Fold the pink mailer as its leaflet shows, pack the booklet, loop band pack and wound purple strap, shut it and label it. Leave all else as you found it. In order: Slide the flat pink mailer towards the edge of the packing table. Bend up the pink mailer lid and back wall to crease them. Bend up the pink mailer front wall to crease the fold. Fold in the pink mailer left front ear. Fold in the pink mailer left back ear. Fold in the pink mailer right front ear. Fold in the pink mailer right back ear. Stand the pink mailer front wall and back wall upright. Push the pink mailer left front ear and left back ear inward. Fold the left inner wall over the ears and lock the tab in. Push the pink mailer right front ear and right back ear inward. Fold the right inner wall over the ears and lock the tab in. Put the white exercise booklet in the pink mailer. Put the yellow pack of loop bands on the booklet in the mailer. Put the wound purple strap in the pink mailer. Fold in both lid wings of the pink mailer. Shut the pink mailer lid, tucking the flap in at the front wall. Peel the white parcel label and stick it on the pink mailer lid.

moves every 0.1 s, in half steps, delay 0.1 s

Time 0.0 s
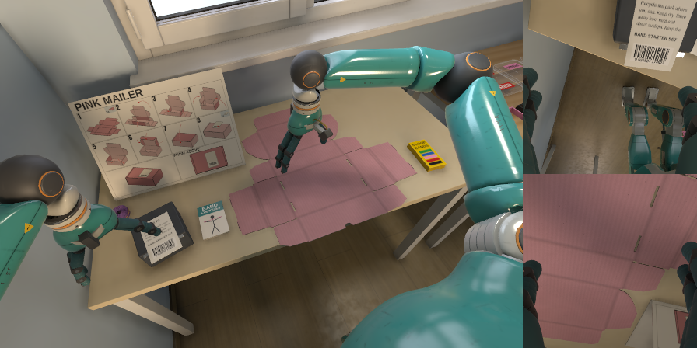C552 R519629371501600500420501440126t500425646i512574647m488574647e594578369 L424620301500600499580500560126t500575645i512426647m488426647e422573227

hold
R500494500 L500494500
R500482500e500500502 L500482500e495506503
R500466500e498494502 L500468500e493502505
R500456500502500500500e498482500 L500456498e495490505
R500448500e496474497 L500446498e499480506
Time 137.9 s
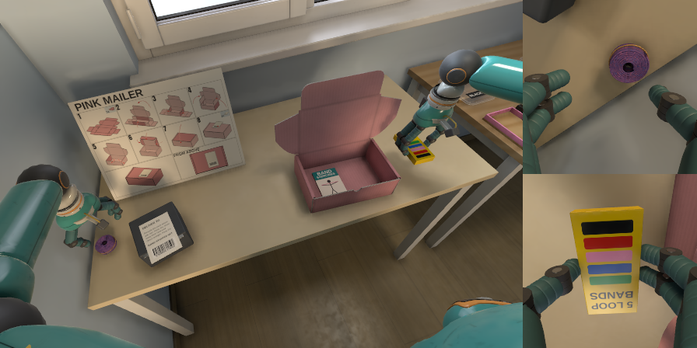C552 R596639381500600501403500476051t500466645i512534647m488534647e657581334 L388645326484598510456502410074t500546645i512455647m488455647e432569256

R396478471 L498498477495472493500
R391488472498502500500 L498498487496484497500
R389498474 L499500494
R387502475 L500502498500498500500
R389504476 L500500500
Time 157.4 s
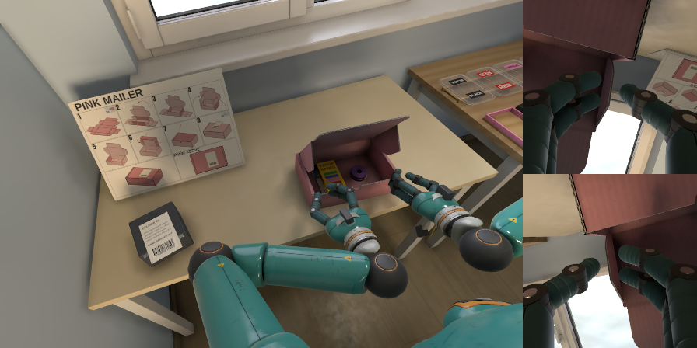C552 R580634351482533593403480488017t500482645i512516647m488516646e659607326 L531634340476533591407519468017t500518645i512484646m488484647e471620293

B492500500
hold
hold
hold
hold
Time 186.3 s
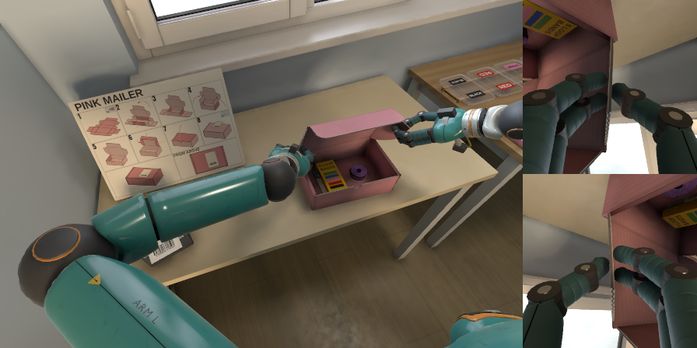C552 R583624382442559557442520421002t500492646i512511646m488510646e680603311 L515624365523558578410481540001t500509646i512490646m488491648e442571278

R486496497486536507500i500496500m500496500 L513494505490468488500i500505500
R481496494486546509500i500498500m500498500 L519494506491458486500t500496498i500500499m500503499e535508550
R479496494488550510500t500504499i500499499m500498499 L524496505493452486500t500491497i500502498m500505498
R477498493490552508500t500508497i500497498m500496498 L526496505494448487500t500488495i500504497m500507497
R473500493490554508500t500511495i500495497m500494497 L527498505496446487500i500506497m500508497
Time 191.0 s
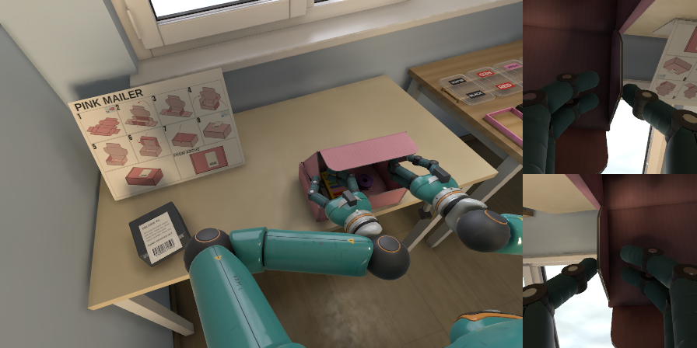C552 R579627359481528594402496482022t500480645i512519646m488519647e661632303 L530626346473528592405504470024t500521645i512480646m488480646e472611295

R514500503t500471500i500526501m500525500 L488500498t500520499
R512500502t500473500i500527500m500527500 L488500498t500509500
R508500502t500478500i500525499m500525499 Lm500496500
Rt500487500i500516499m500517499
Lt500499500
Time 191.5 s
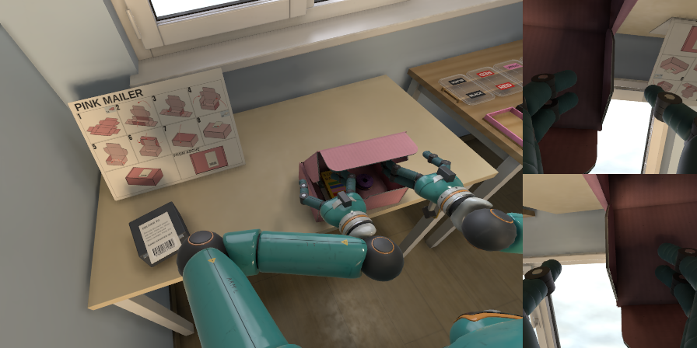C552 R581627359481528594402496482096t500442645i512555647m488555647e664631302 L528626346473528592405504470063t500541645i512462646m488462646e469610294

Lt500499500
Rm500501500
hold
B499500500
B492500500
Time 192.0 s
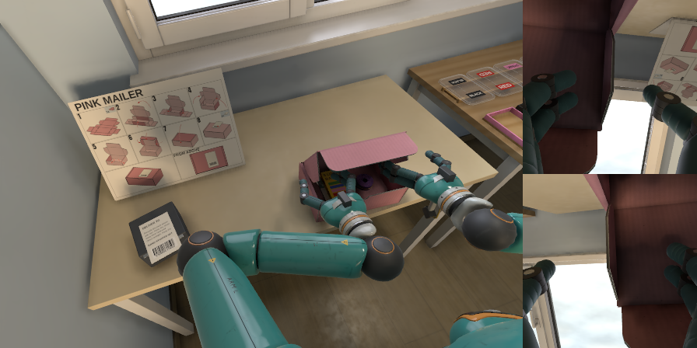C552 R581627359481528594402496482104t500439645i512560647m488561646e664631302 L528626346473528592405504470062t500540645i512461646m488461646e469611294

L498500498 B481500500
B475500500
R501496494 B480500500
hold
hold
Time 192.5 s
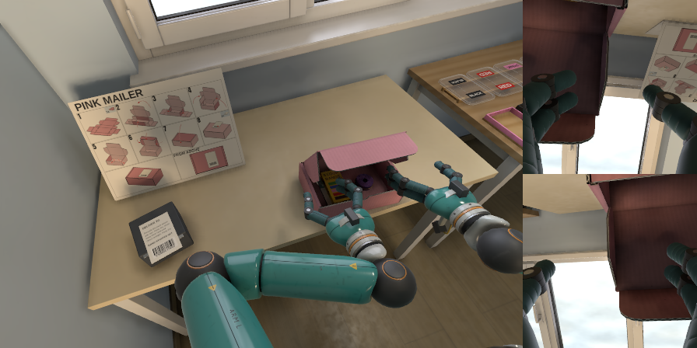C552 R583626349481527594402496482104t500439645i512560647m488561646e666631293 L529626335473528592405504470062t500540645i512461646m488461646e470611285

hold
hold
hold
hold
hold
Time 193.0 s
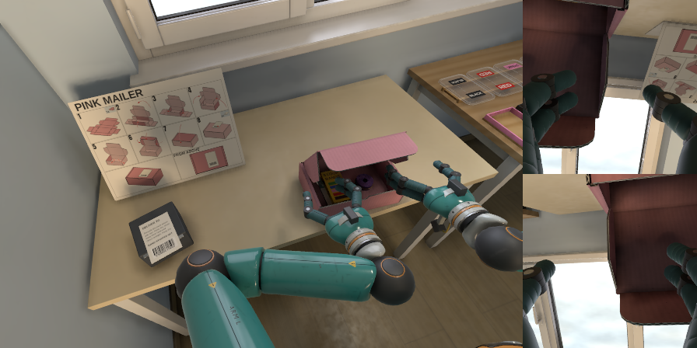C552 R583627351481528594402496482104t500439645i512560647m488561646e666631293 L529626337473528592405504470062t500540645i512461646m488461646e470611285

hold
hold
R513504498483480495500e542482486 L478496489473502495500
R525506497465458491500e588440489 L455494479447506489500
R530504494459450490500 L450490476440506486500
R528506493461450490500 L453490478440504484500
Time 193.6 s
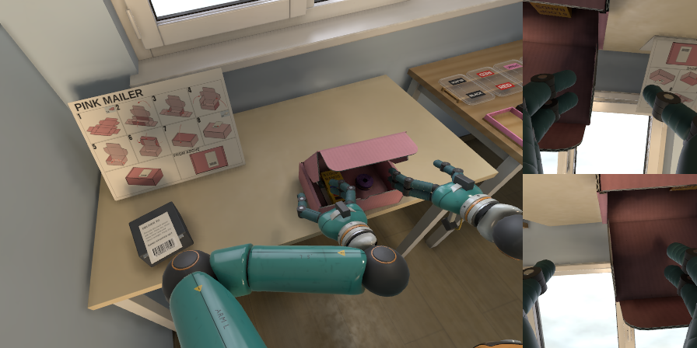C552 R585628350469540586405496468104t500439645i512560647m488561647e675625292 L524626335476546585404502471062t500540645i512461646m488461646e464606283

R525506495461452490500 L454486483442502482500
R525506497458458494500 L453478489449492478500
R523506498458464498500 L453466499454482475500e473448491
R523508498455470501500 L456456506456474473500e476424499
R518512500445482511500 L464442517459460469500e484402509
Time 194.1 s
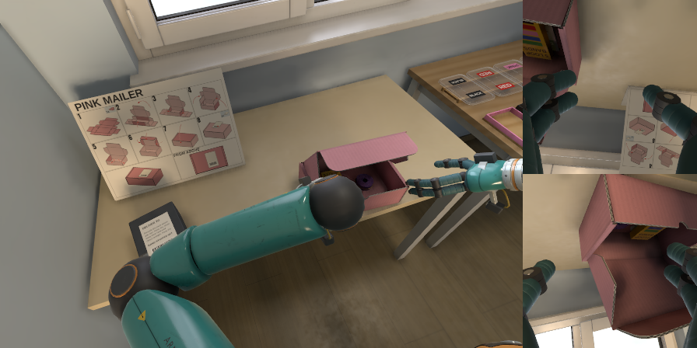C552 R592630348445568548425484436104t500439645i512560647m488561647e694594293 L512622330486584552406505466062t500540645i512461646m488461646e453594277

R514514501435498522500 L476432528464446466500e500396518
R510516500429512529500 L502428541474434468500e522398533
R508518500427518530500 L525434548481428472500e538412542
R510520500427522530500 L547444550488426477500e555424550
R508520502427522530500 L563454551493428482500e567446554
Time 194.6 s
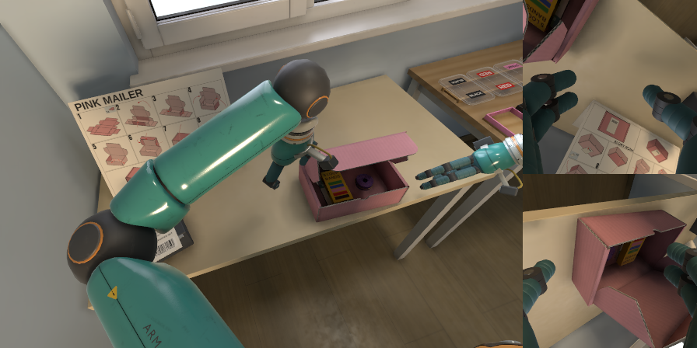C552 R595634348429570506434437460104t500439645i512560647m488561647e693592294 L509605339494598520439513422062t500540645i512461646m488461646e455568284

R508520502427522530500 L580468549499436485500e575470556
R508524500427524530500 L593484545504442489500
R508522500427524528500 L604492543508444489500
R509522498427522528500 L604500539508448491500
R508520500429522529500 L589508532507456493500
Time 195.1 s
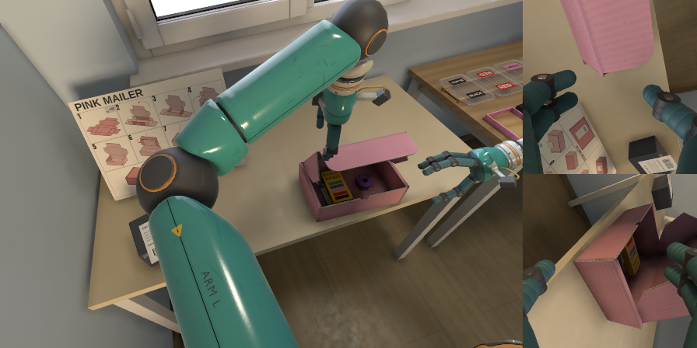C552 R597639347411543483454415526104t500439645i512560647m488561647e688605294 L532597351496599517496517401062t500540645i512461646m488461646e476560298

R502522498433522528500e482560478 L571512524507466495500
R489522494447518522500e477566473 L542514514505480497500
R473520491462512517500e473562474 L519514506502492498500
R458514488480506508500e474542487 L504508503
R445514487491502502500e480526496
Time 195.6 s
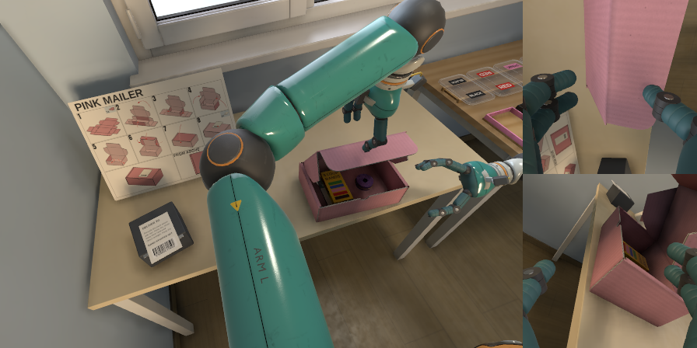C552 R595644346402512484480436574104t500439645i512560647m488561647e682621289 L548600357495598520523521405062t500540645i512461646m488461646e491561304

R444508487
R451506488
R473500495
R491500496
hold
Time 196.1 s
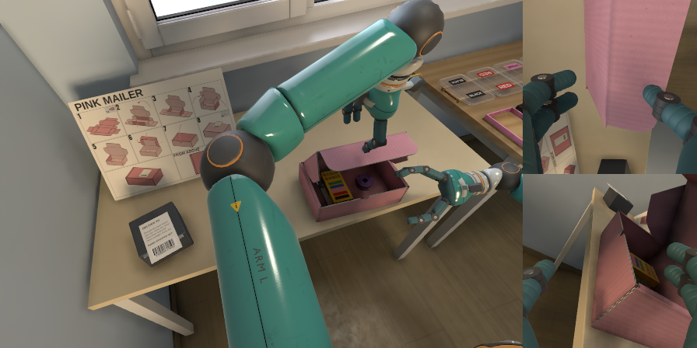C552 R583646343402511485481439577104t500439645i512560647m488561647e678626289 L547600357495598520523521405062t500540645i512461646m488461646e491562305

hold
hold
hold
R502500502
hold
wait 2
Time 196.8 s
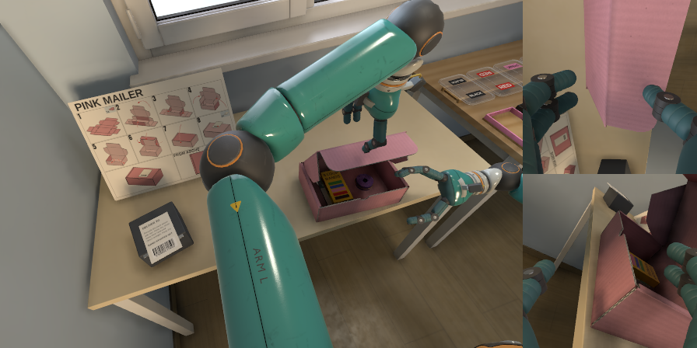C552 R583646343402511485481439577104t500439645i512560647m488561647e678626289 L547600357495598520522521405062t500540645i512461646m488461646e491562305

R499504506498502500500
R497510516494502499500
R496512518494500499500
R497508516494500499500
R498508510
R499508504
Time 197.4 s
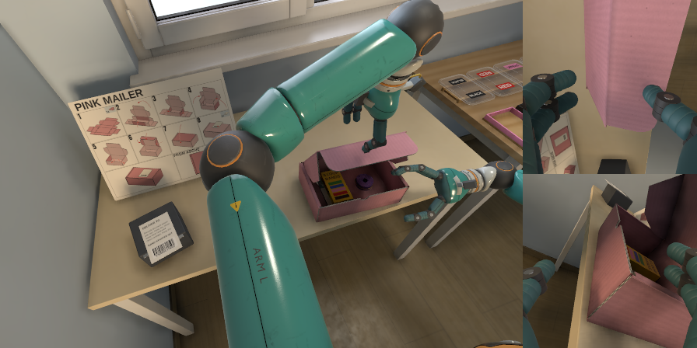C552 R582648347402511485481442579104t500439645i512560647m488561647e675626291 L547600357495598520522521405062t500540645i512461646m488461646e491562305

R500510500
R500510500
R500508500
R500508500
R500508500
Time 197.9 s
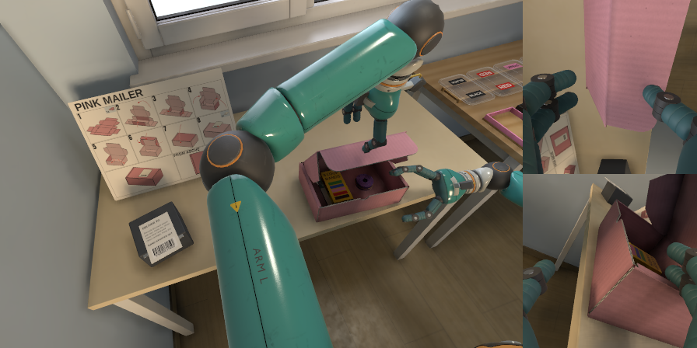C552 R582650347402511485481442579105t500439645i512560647m488562646e674627291 L547600357495598520522521405062t500540645i512461646m488461646e491562304

hold
Rm500497501
Rm500496501
Rm500495501
R502506500 L502514498
R502508500m500494501 L503534495
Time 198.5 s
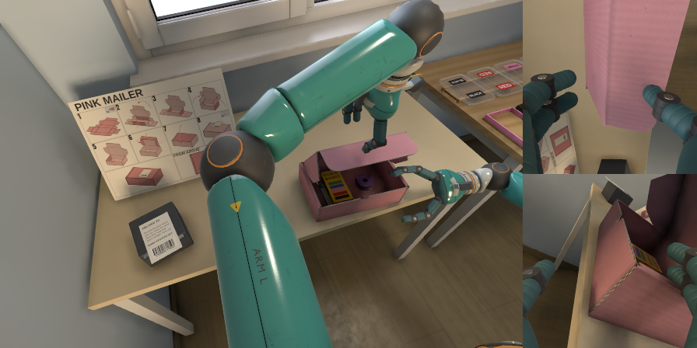C552 R582650347402511485482441579106t500439645i512560647m488563646e674627291 L547600357495598520522521405062t500540645i512461646m488461646e491562305

R502510500 L504548489500498498500
L505552485e486522497
R502510500m500493502 L505552487
Rm500492502 L504550493498500500500
L499550506494500499500
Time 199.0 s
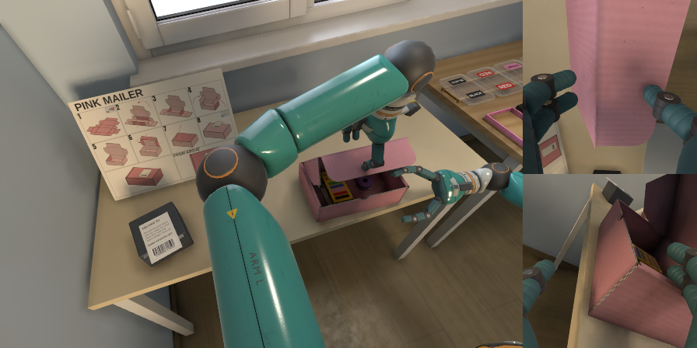C552 R582650347402511485481441578106t500439645i512560647m488564646e673627291 L549613353496598520523521405062t500540645i512461646m488461646e488567304

R502510500m500490502 L496544522490500498500
R502512500 L491538537484500497500
Rm500489502 L489532545478500496500
L490524541477500493500
Rm500488502 L492516529479500494500t500496500
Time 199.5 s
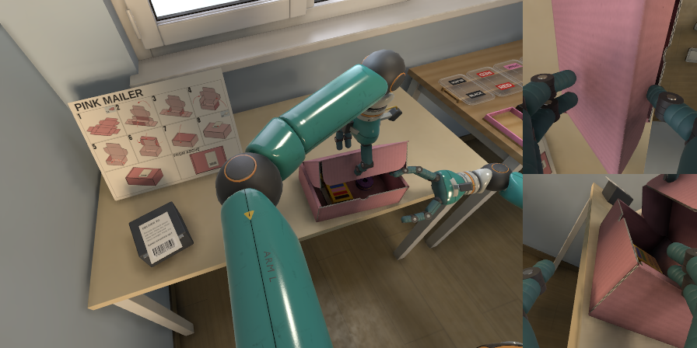C552 R582651347402511485482440578106t500438645i512560647m488564646e673627291 L547623360499600505524506403065t500544645i512461646m488461646e493573306

L497514516477500493500t500494500
Rm500487502 L499516506469500494500
L500514500473500495500t500493500
Rm500487502 Lt500493500
Rm500486502 Lt500493500
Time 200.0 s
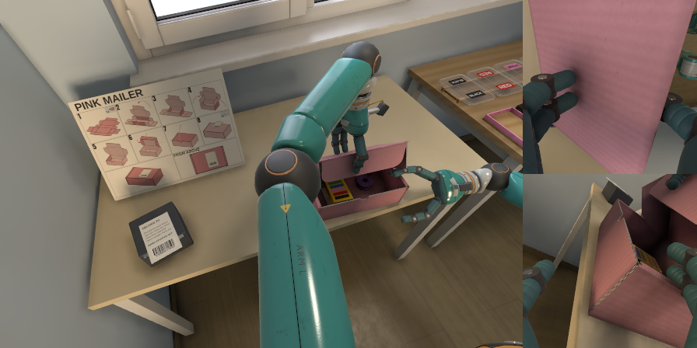C552 R582650347402511485482440578106t500438645i512560647m488563646e673627291 L547626362505598482524481405064t500542645i512461646m488461646e506574308

Rm500486503
Lt500493500
R504504499m500486503
R504490499496500497500
R512480500
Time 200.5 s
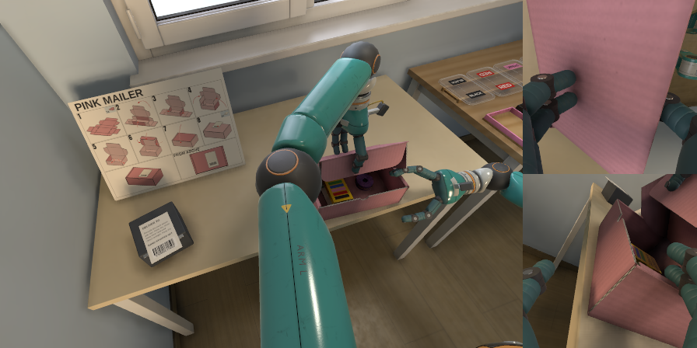C552 R582650347402511485481440578104t500438645i512560647m488560647e673627291 L547626362505598482524481405062t500540646i512461646m488461646e507574308

R522474504i500501500
R537474509500500500500i500502500m500496500 L500504500504500501500
R550476514m500507499 L501508496510500502500
R554480515i500503499m500511498 L502514488519500506500t500496499
R551484512 L504522480531500508500i500502500
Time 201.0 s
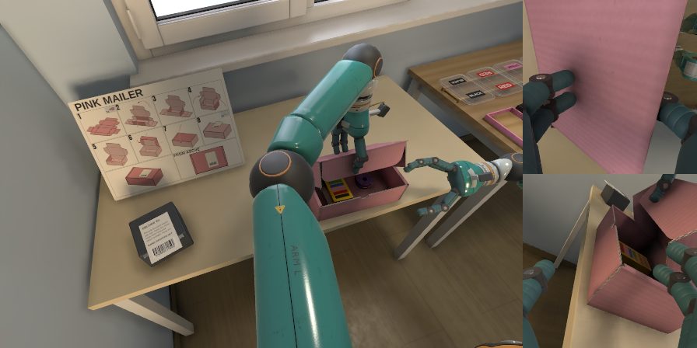C552 R592644349402512485481441578100t500439645i512560647m488552648e678623291 L547627361504599487524486404062t500539646i512460646m488460646e504575308

R537488509m500506499e516482501 L505530474539500510500t500497499m500502500e428514484
R519494506 L505534473545500511500
L505526476535500509500t500498500m500503501
Ri500499500 Li500503500
hold
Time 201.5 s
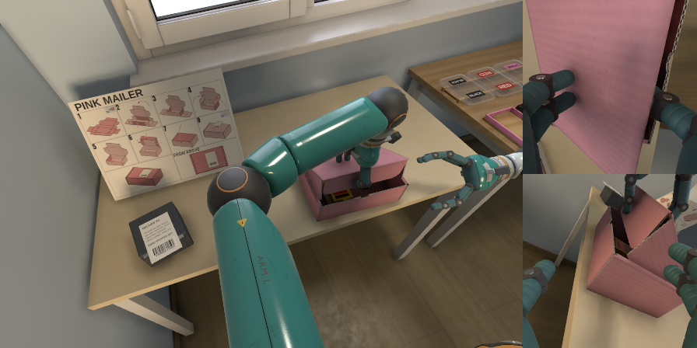C552 R598642351402512485481441578105t500439645i512561646m488560647e681620291 L548634356495598519524520405063t500539645i512460646m488459647e489578304

L500502500t500498500
Rt500501500i500498500 Lm500504499
R505498505500498500500t500510500i500489500m500492499 L502510490502500500500
R516496513502496500500t500512500i500486500m500489499 L507522477506498501500t500499500
R516496513t500510500i500487500m500489499 L510526471495496497500t500506501i500496501m500497500
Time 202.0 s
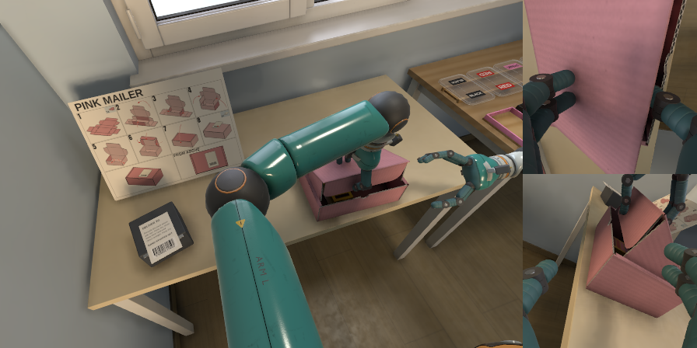C552 R599641352402512484480441578094t500444645i512555646m488556647e681620291 L549635355495598521524521405064t500540646i512459646m488459647e488579304

R507498505t500506500i500487500m500487500 L510524471473498493500t500506500i500496501m500497500
Rt500504500i500487500m500487500 L506518481459500490500t500505500i500496501m500498500
Rt500505500i500487500m500487500 L504516489454500487500i500499500
Rt500507500i500488500m500488500 L501512494464500489500t500501500
Rt500509500i500488500m500488500 L501512496477500493500i500503500
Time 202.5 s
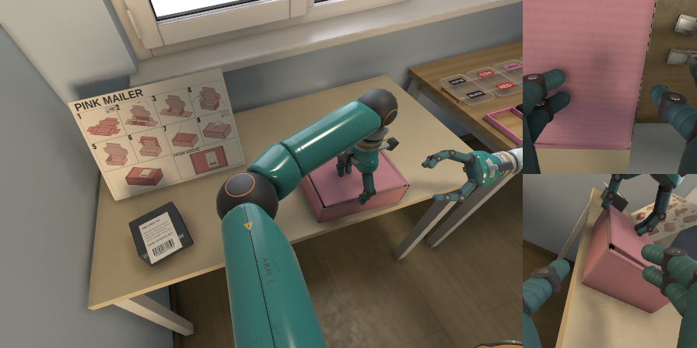C552 R601641353402512483480440577065t500454645i512535646m488537646e680619293 L550639349502600494526494404078t500547646i512450647m488454647e491583305

R500500500t500509500i500489500m500488500 L500508498488500498500i500505500m500500499
Rt500512500i500489500m500488500 Li500506500m500499500
Rt500512500i500489500m500489500 Li500507500m500499500
Rt500512500i500496500m500490500 Li500508500
Rt500512500i500496500m500496500
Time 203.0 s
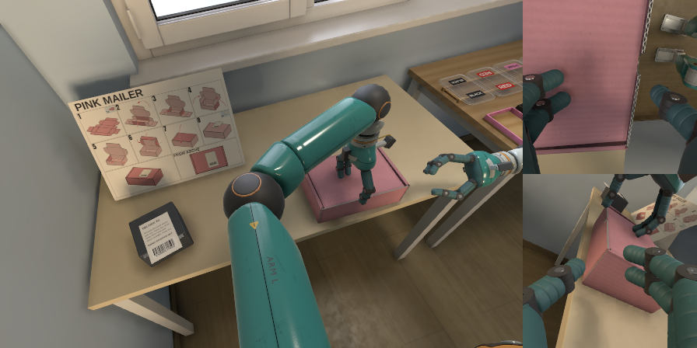C552 R601641353402512483480440577033t500470645i512519646m488520646e680619293 L550639349503599489526488404077t500547646i512452646m488454646e494583305

Rt500512500i500497500m500496500 Li500505501
Rt500501500i500498500m500498500 Li500500501m500501501
Rt500499500i500500501m500500501 L500508498i500497500
Rt500502500i500499500m500499500
R500500502502498500500t500508498i500497499m500497499 L496490497i500496500
R497498504504496499500t500504500i500498500m500499500 L491464496498500500500i500499500m500502501
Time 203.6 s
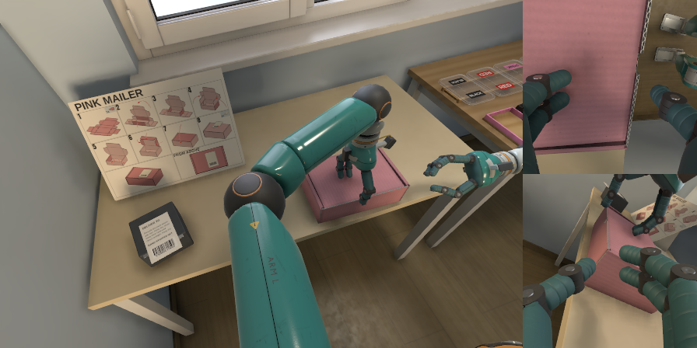C552 R601641353402512483480440577021t500479646i512517647m488516647e680619293 L550639349503599488526488404076t500547646i512456646m488453646e494583305

R493494507513492494500t500501500i500498500m500498500 L475444493506500501500t500491499i500510500m500510500e468464496
R486490511524486491500t500503499i500496499m500496499 L456444485513498505500t500488500i500512500m500512500
R478486516538476485500t500501500i500499500m500499500 L431456476521496508500t500489500i500512500m500512500
R469482520549470479500i500501500m500501500 L412474470528496512500t500489500i500512500m500512500
R465478524558466475500t500499501 L397484465532496513500t500488500i500512500m500512500
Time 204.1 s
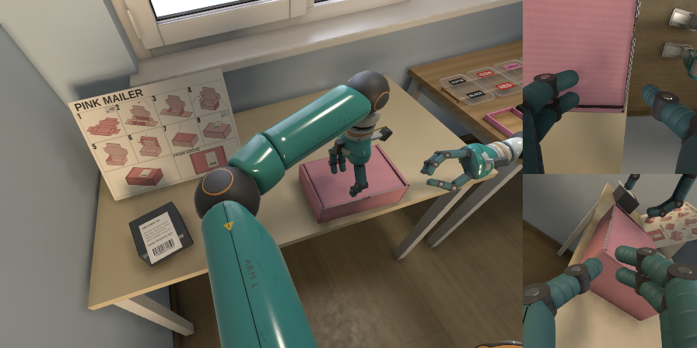C552 R598639355406522475467429562011t500485644i512513646m488513646e676616299 L541628346500600497527498404056t500537646i512465647m488464647e482577302

R465478524560462473500 L393490462534496513500t500488500i500512500m500512500
R465476524560462473500 L391492462534496515500t500491500i500507500m500508500
R465478524562462476500e467448544 L391494464534496515500t500496499i500503499m500504499e409478415
R463478523562462476500e470448539 L389492464536496515500t500496500i500504500m500504500
R463476523562462474500 L389492462536496515500t500497499i500502499m500503499
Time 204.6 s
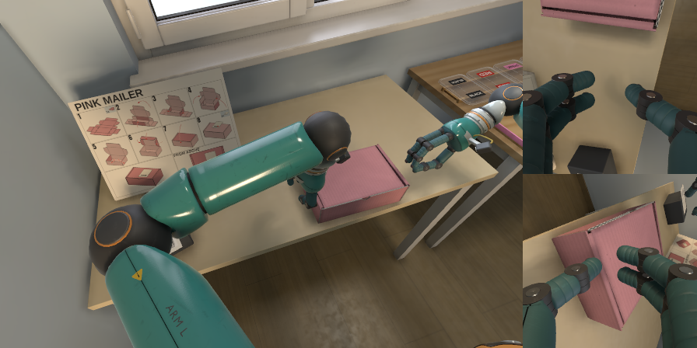C552 R589634361426559468438422501013t500484645i512514646m488515646e666603313 L512625337487595529529532410028t500523646i512478646m488478647e454572283

R464478519560464473500 L391494462534496515500t500494498i500504499m500505499
R464478519562464476500 L389494464536494515500t500499500i500501500m500501500
R464480519562462476500 L389494464536494515500t500497500i500502500m500503500
R461478521562462474500 L389494464536496515500t500501501i500500501m500500501
R466480520558466477500 L389494464536496515500t500498500i500501500m500502500
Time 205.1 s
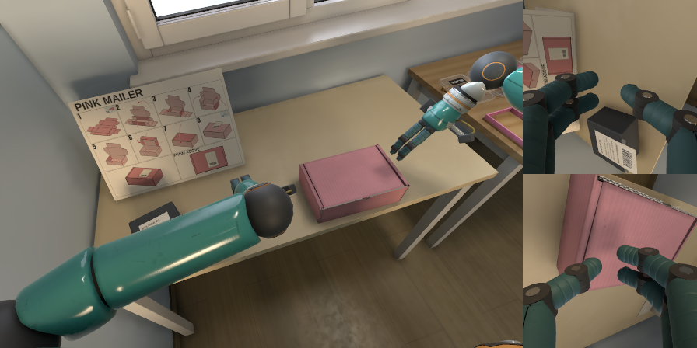C552 R580629368451587489434456440014t500484645i512515646m488515646e659592320 L481622328473577558526564427020t500519645i512482646m488482646e436566252

R471484515549470479500 L389494464536496515500t500501501i500500501m500499501
R479490512538476483500 L389494464536496515500m500499500
R484492509527484489500 L389494466536496515500
R491496504515492495500 L389494466536496515500
L391494466536496513500
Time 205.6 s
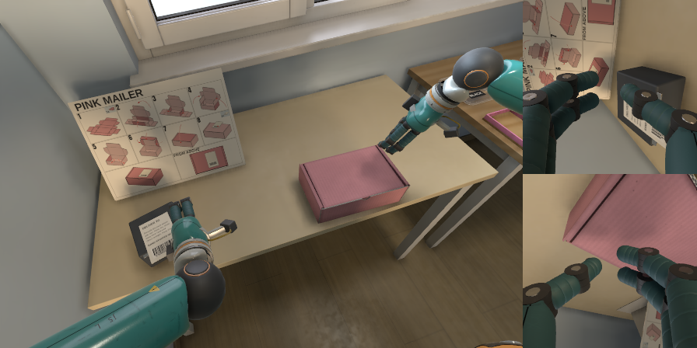C552 R573625373467593517449497414014t500484645i512515646m488515646e654587323 L451620319462550578519587454020t500519646i512482647m488482647e435550223

L391494466536496513500e507486475
R500502500500500500500 L391494466536496515500
L421494476528498512500
L467498489
hold
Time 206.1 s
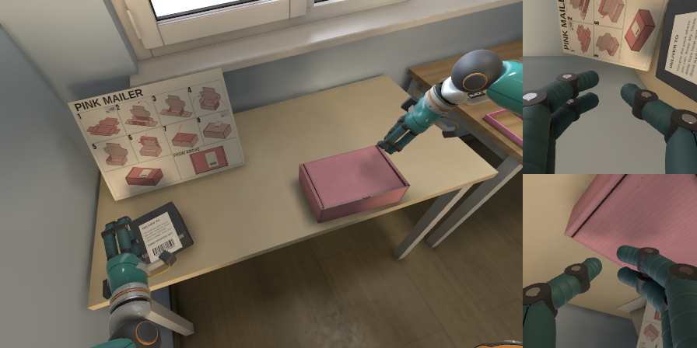C552 R573625373467592519450500413014t500484645i512515646m488515646e655587323 L423619310455519587509598483020t500519646i512482647m488482647e437546217

hold
hold
hold
L500500502
hold
L500500502
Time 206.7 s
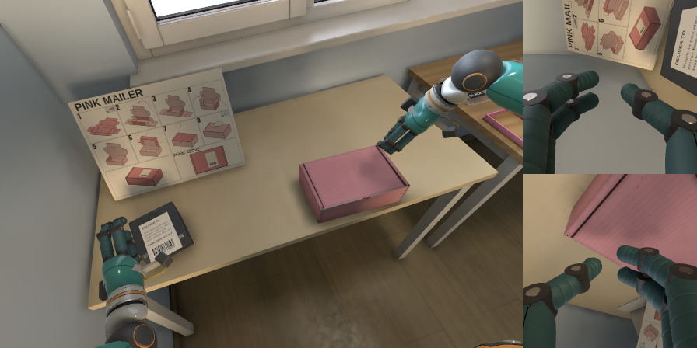C552 R573625373467592519450500413014t500484645i512515646m488515646e654587323 L422618310455518587508598484020t500519646i512482647m488482647e437546217

hold
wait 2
B500498501
B499492503
R502500500 B497485506
B495477509
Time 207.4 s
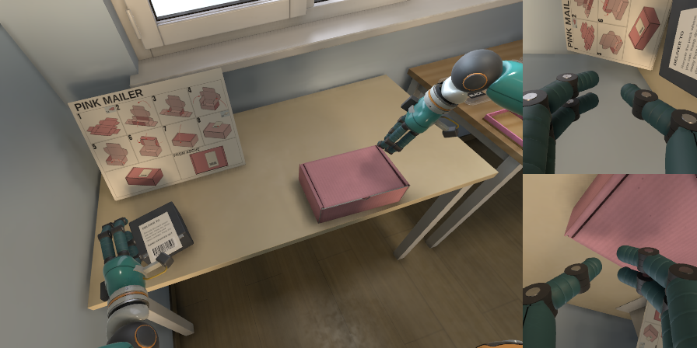C552 R573625373467593519451500413014t500484645i512515646m488515646e655587323 L423619310454518587509598484020t500519646i512482647m488482647e438547217

B494472512
B493468513
B493467513
B493468513
B494471512
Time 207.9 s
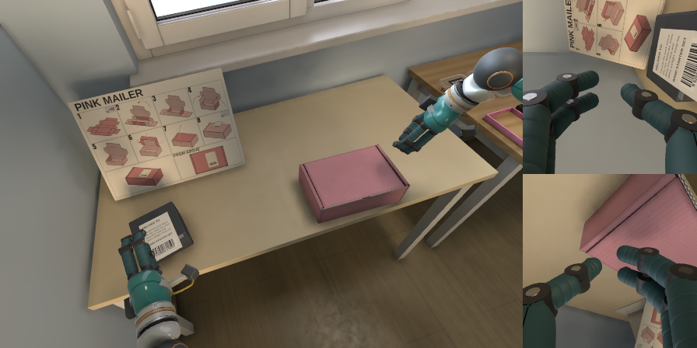C552 R583625372466592517455500411014t500484645i512515646m488515646e666587326 L436618302451518585509598485020t500519646i512482647m488482647e454547211

B495476510
B497482508
B498489505
hold
hold
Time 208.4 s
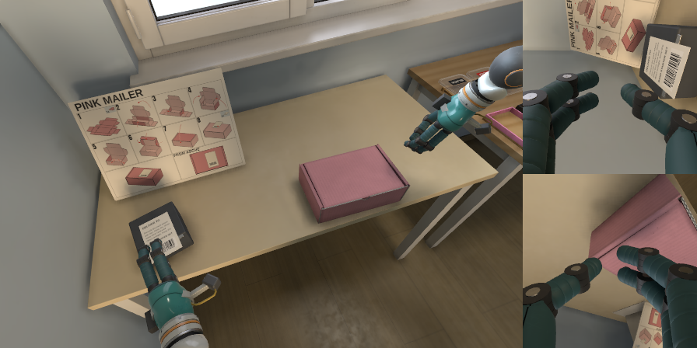C552 R589625372465592516457500410014t500484645i512515646m488515646e674587329 L444618298448518583509598485020t500519646i512482647m488482647e466547206

L494538499 B500500500
L494572501
L496586501
L494580499
L496552497
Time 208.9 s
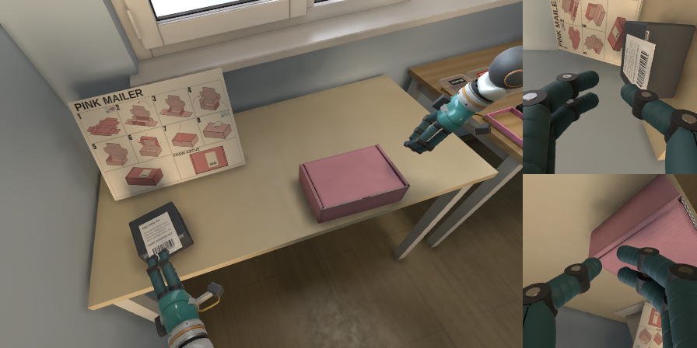C552 R589625372466592516457500410014t500484645i512515646m488515646e675587329 L443632298448518584510598485020t500519646i512482647m488482647e463556212

hold
hold
hold
L491520513
L483538525
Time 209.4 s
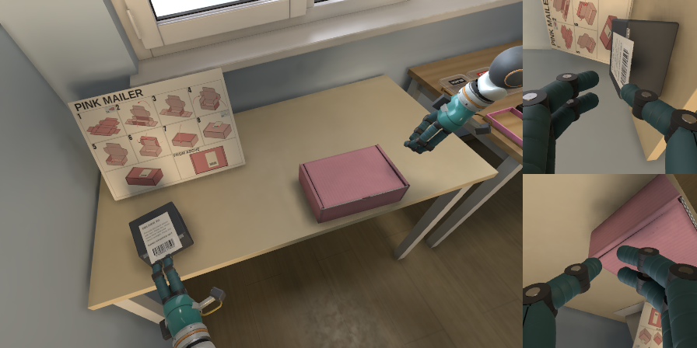C552 R589625372466592516457500410014t500484645i512515646m488515646e675587329 L443637298448518583509598485020t500519646i512482647m488482647e461561214

L482538531
L482526529
L485514526
L486506522
L486500520
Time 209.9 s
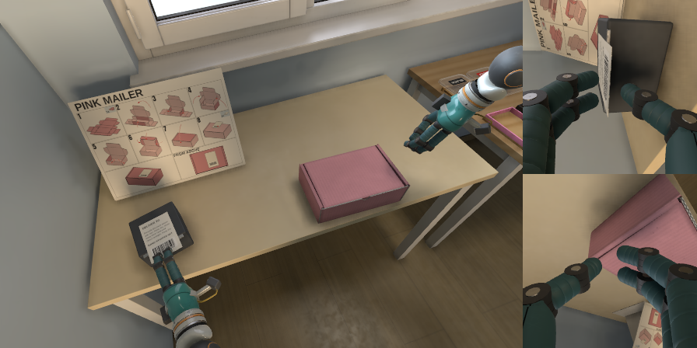C552 R589625372466592516457500410014t500484645i512515646m488515646e675587329 L438645305448518584510598485020t500519646i512482647m488482647e460569219

L491500515t500495500i500505500m500504500
L494500509t500494500i500506500m500505500
Lt500494500i500506500m500505500
L500500502t500494500i500506500m500505500
Lt500494500i500506500m500505500
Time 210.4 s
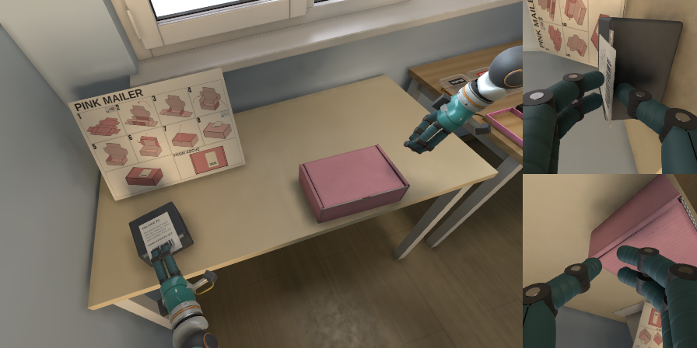C552 R589625372466592516457500410014t500484645i512515646m488515646e675587329 L436645308448518584509598485009t500513646i512487647m488486647e460571220

Lt500494500i500506500m500505500
Lt500495500i500506500m500505500
Li500502500m500505500
Lt500497498i500503498m500501499
Lt500493497i500506497m500503498
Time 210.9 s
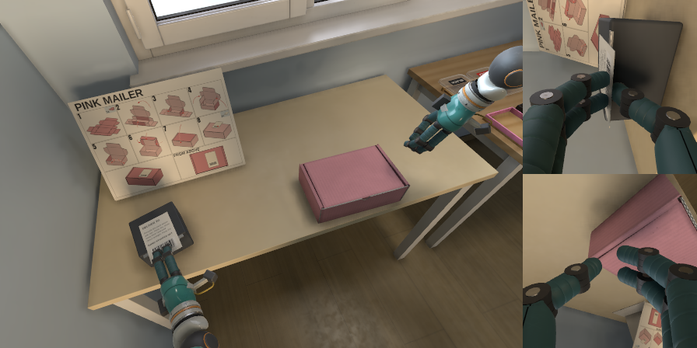C552 R589625372466592516457500410014t500484645i512515646m488515646e675587329 L436645308448518584510598485000t500508647i512492648m488492647e460571220

Lt500489495i500509496m500506497
Lt500489495i500510496m500508497
Li500511496
hold
hold
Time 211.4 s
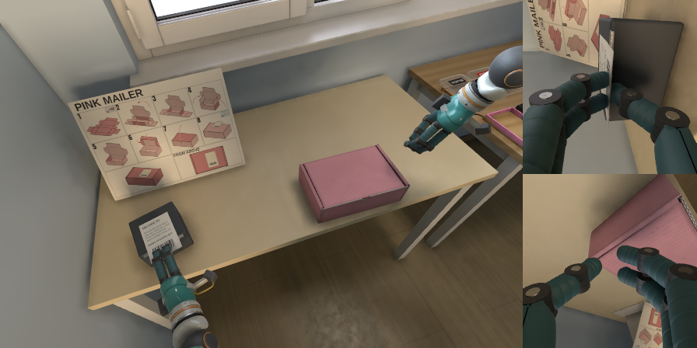C552 R589625372466592516457500410014t500484645i512515646m488515646e675587329 L436645308448518584509598485000t500506646i512493647m488493646e460571220

hold
Li500510495
L501502496
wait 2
L507498487
L513496478
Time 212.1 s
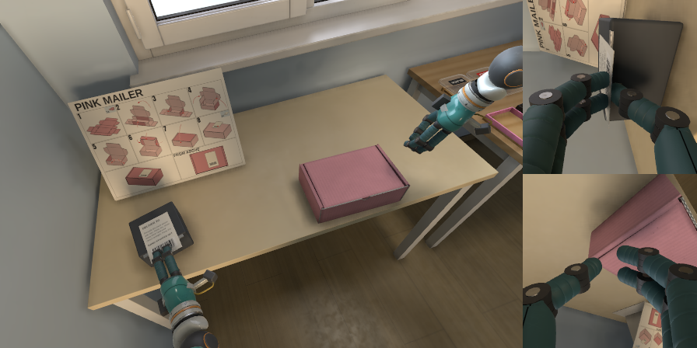C552 R589625372466592516457500410014t500484645i512515646m488515646e675587329 L436645308448518584509598485000t500506646i512493647m488493646e460571220

L521496465500500500500
L521488465
L521482467
L521476467
L521468467
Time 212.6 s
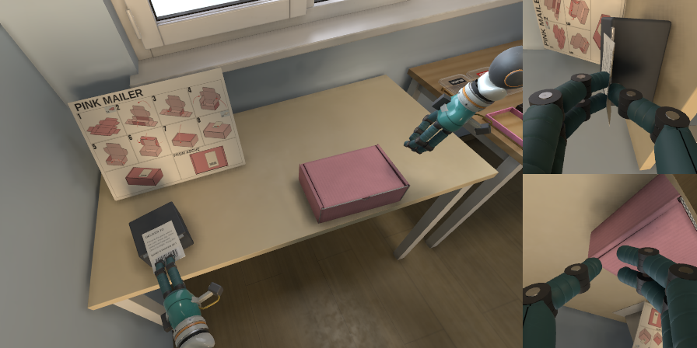C552 R589625372466592516457500410014t500484645i512515646m488515646e675587329 L441642300448518584510598485000t500505645i512493647m488492647e460566217

L520462469m500509496
L518454473
L515452476
L509468485
hold
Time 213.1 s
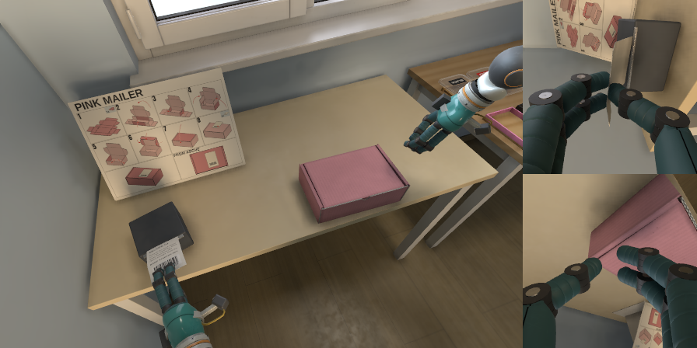C552 R589625372466592516457500410014t500484645i512515646m488515646e675587329 L446631293448517583510598485000t500505645i512493647m488492647e463555211

hold
hold
hold
hold
L514488544498506500500
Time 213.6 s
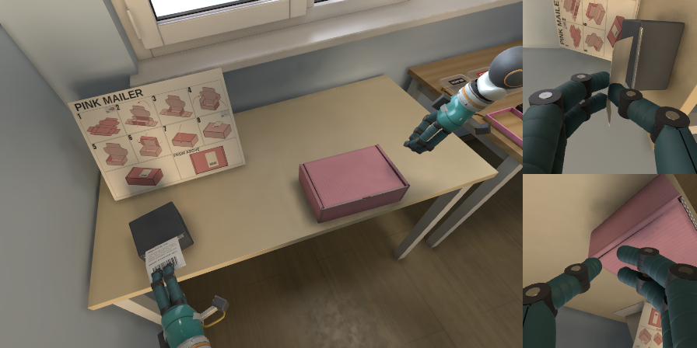C552 R589625372466592516457500410014t500484645i512515646m488515646e675587329 L446630292448517584509598486000t500505645i512493647m488492647e463554210

L525476589498514500500
L530472608496516499500
L530474606496516499500
L537474601496516499500
L542476596496516499500
